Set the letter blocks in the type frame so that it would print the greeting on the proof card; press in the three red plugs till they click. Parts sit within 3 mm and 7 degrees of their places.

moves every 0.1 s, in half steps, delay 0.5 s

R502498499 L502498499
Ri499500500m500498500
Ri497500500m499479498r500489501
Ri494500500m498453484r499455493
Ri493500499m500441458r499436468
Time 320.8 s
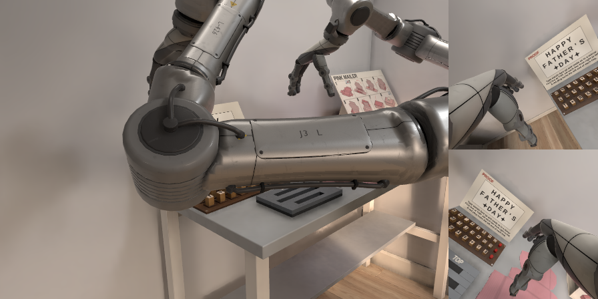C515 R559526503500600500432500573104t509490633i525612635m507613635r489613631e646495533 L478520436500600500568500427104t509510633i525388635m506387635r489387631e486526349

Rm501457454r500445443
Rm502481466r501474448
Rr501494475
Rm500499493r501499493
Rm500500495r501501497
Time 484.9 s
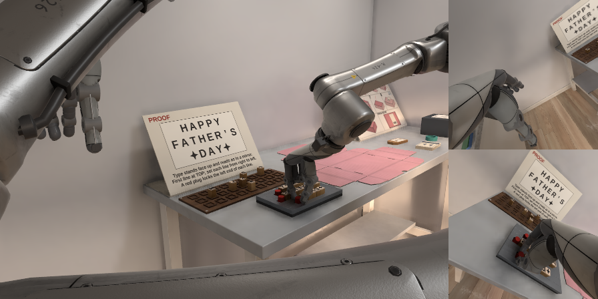C515 R541581449498600503439497579004t517538634i517567636m507549567r489547560e633499459 L455520360500600500568500427104t509510633i525388635m506387635r489387631e462525272

Rt501506500i500499501
hold
Rt501505500i500496500m500500501
Rt501504500i500496500
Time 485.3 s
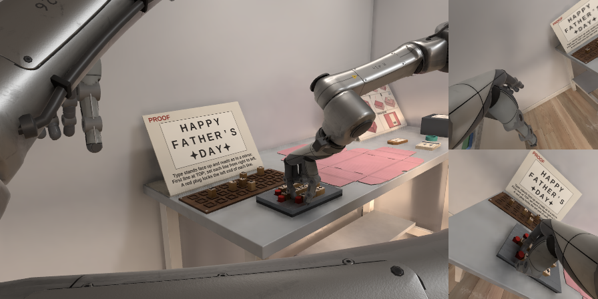C515 R541581449498600503439497579013t515529634i517570635m507547573r489544566e633499459 L455520360500600500568500427104t509510633i525388635m506387635r489387631e462525272

Rt501504500i500496500
Rt501504500i499500500
Rt501504500i500501500
Rt500507498i501491498r500500499
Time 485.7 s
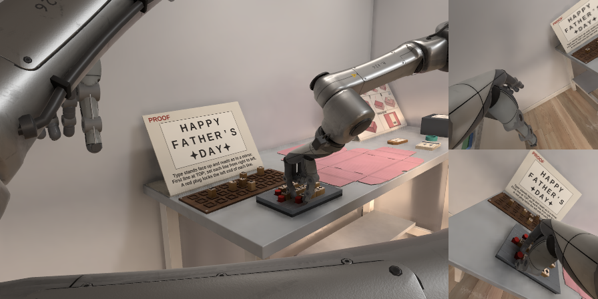C515 R541581449498600503439497579009t516533634i517568635m506547580r489543572e633499459 L455520360500600500568500427104t509510633i525388635m506387635r489387631e462525272

Rt502518493i504479492m500500497r500500497
Rt503528487i506469486
Rt503528487m500500496r500500497
R502500499t503529487i505471486m500500497r500500497
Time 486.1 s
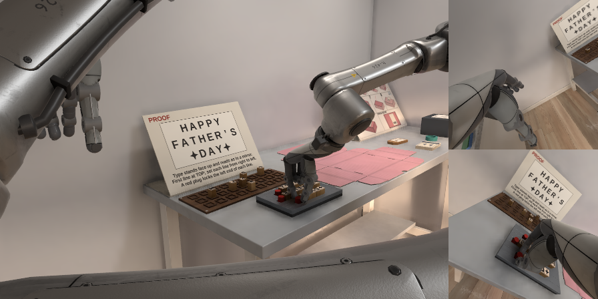C515 R541581449499600503439497579003t516537635i517567636m507547580r489543572e633499459 L455520360500600500568500427104t509510633i525388635m506387635r489387631e462525272

R504504499t503528487m500500497r500500497
R506510500t503528487m500500497r500500497
R506512500t503528488i505470486m500500497r500501497
R504514499t503527488i505470486m500500497r500501497
R504512499t503527488m500500497r500501497
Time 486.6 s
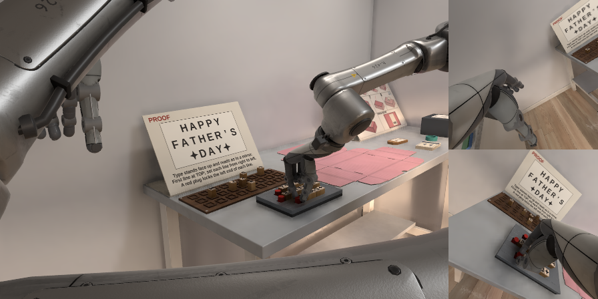C515 R541581450498600503439497579000t517539634i517564635m507547577r489543569e633499459 L455520360500600500568500427104t509510633i525388635m506387635r489387631e462525272

R504510499t502517494i503481493m500500499r500500499
R502502499t500503499i501497499m500500501r500499501
R502498499t500499500i501500500m500500502r500499502
R502498499i500501500
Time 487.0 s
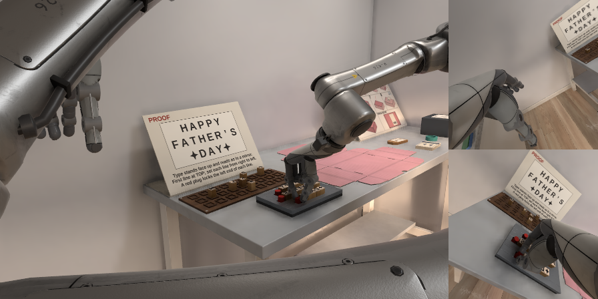C515 R542581450498600503439496579000t517540633i518564635m507548573r489544565e634499459 L455520360500600500568500427104t509510633i525388635m506387635r489387631e462525272

R502498499t500499500
Ri499500500
Rt499496500i499503500
Rt499493500i499506499m500500502r500500503
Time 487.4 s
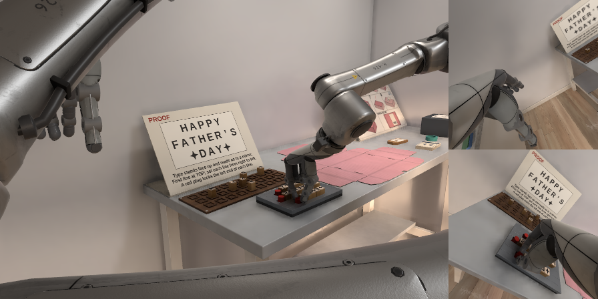C515 R542581450498600503439496579001t517539634i518565635m507548572r489544563e634499459 L455520360500600500568500427104t509510633i525388635m506387635r489387631e462526272

R502482501498500499500i499507499r500500505
R502462501495500497500t500498501i499505500m500500502r500500505e504476493
R507442504495500497500t500497500i499505500m500500502r500500504
R519428507t499497500m500500502
R538422514t499493500i500505500m500500502
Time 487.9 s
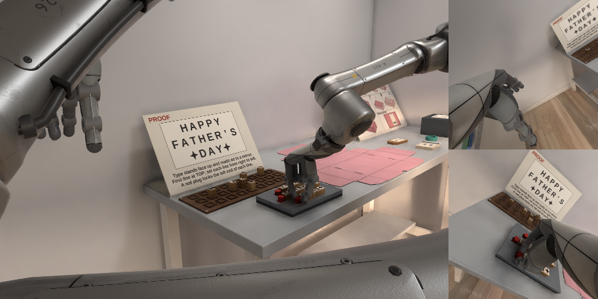C515 R542581449498600503439497579005t516537634i517567636m507548573r489543564e634499459 L455520360500600500568500427104t509510633i525388635m506387635r489387631e462525272

R558424523t499491500i500507500m500500502r500500501
R569424528t498489500i500509500m500500502
R571428529t498489500i500510500m500500502
R551448519t498489500i500511500m500499502
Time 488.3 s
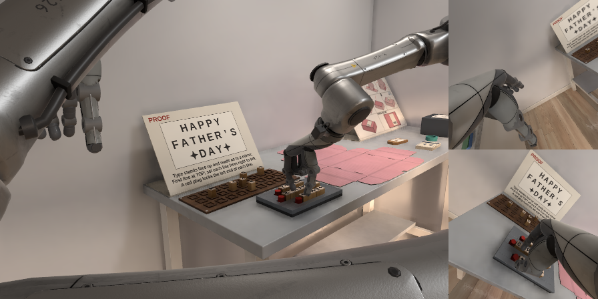C515 R542574450500600500439500579013t515531634i516574635m507548575r489543570e636495458 L455520360500600500568500427104t509510633i525388635m506387635r489387631e462526272

R523476508t498489500i500511501
Rt498489500i500511501
Rt498489500i500511500
Rt498489500i500511500
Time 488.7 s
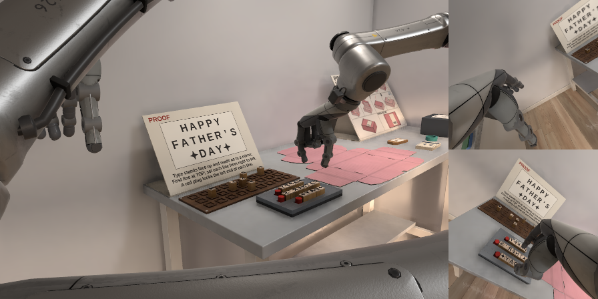C515 R552558454500600500439500579026t514522634i516581635m507548578r489543571e651489456 L455520360500600500568500427104t509510633i525388635m506387635r489387631e462526272

Rt498489499i500511499
Rt498489499i500509499
Ri500505499
hold
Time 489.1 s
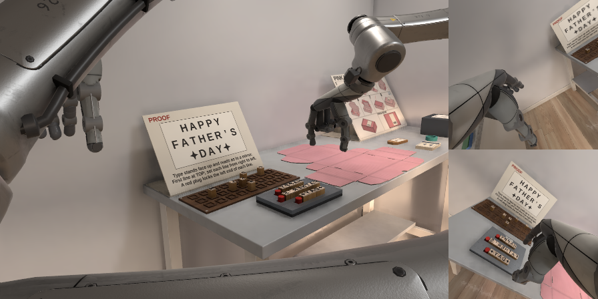C515 R559552457500600500439500579047t512508634i516596636m507547580r489543571e659487454 L455520360500600500568500427104t509510633i525388635m506387635r489387631e462526272

hold
hold
hold
hold
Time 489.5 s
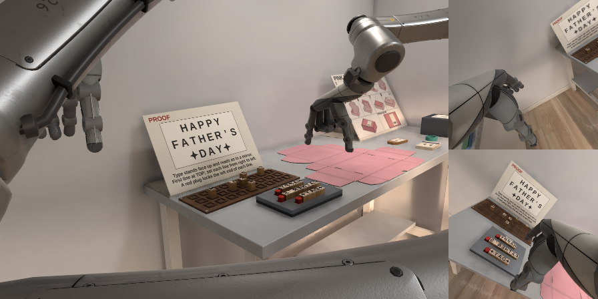C515 R559552457500600500439500579068t509494634i516610635m507547580r489543571e659487454 L455520360500600500568500427104t509510633i525388635m506387635r489387631e462526273

hold
hold
hold
hold
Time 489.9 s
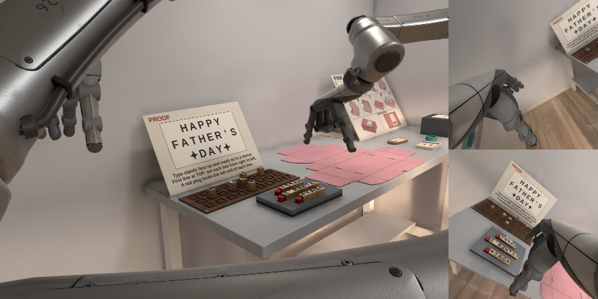C515 R559552457500600500439500579073t509490633i516612634m507547580r489543571e659487454 L455520360500600500568500427104t509510633i525388635m506387635r489387631e462526272

hold
hold
hold
hold
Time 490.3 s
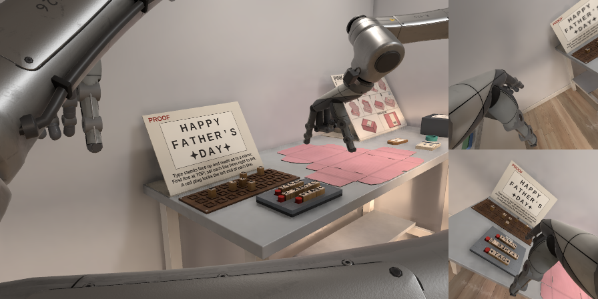C515 R559552457500600500439500579073t509490633i516612634m507547580r489543571e659487454 L455520360500600500568500427104t509510633i525388635m506387635r489387631e462526272

done
